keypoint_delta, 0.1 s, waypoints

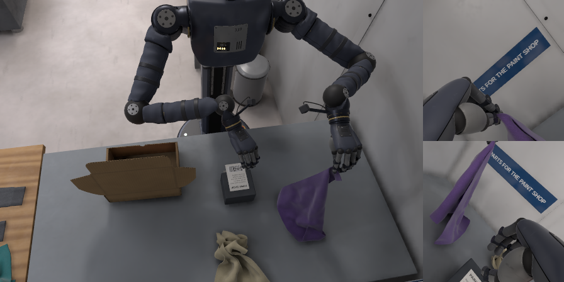R 164 995 488, 18 93 -31, 49 -36 -79, 26, tips 15 26 124, 21 67 125, 4 67 125, -13 68 121, -28 70 109. L 404 842 387, 8 83 -54, -4 55 84, 0, tips 13 -46 125, 22 -50 126, 4 -49 126, -12 -47 121, -28 -49 109. Base. Camera 1196, 2 87 49, 100 -3 0

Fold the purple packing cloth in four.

R500500500t500500500i500500500m500500500r500500500l500500500 L491452524501489483500486485t507464481i497522490m501510495r500500500l500500500 B500500500
